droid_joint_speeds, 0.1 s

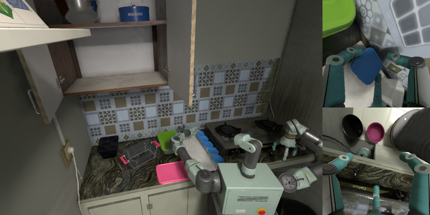R joints 138 77 -108 120 -120 141 81, 326 -401 1013, 0 0 -100, 0 100 0, 118, tips 0 -67 147, 58 34 146, -58 34 146. L joints 92 29 -100 69 -156 67 57, 798 265 903, 79 22 -57, 55 15 82, 69, tips 0 37 145, 42 -18 146, -42 -18 146. Torso joints 245. Base. Camera -636 398 1864, 90 6 -43, 4 -100 -4

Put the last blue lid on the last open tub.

[0.00, 0.00, 0.00, 0.00, 0.00, 0.00, 0.00, 0.17, 0.000, 0.000, 0.000, 0.000, 0.000, 0.000, 0.000, 0.000, 0.000, 0.27, -0.14, 0.04, -0.06, 0.19, 0.25, -0.25, 0.42, 0.000, 0.000, 0.000, 0.000, 0.000, 0.000, -0.011, 0.006, 0.002, 0.000, 0.000, 0.000, 0.00]
